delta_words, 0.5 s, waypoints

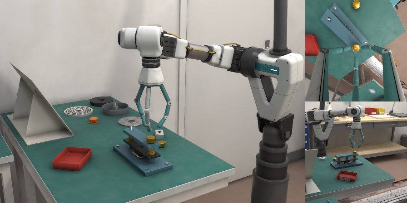R -7 453 1184, 0 100 0, 74 0 -67, 40, tips 0 -26 200, 23 13 199, -23 13 200. Camera 607, 0 30 95, 100 1 0

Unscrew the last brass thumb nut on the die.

R left 1 down 46 near 1 tipaway 0 close 1t500500500i500500500m500500500
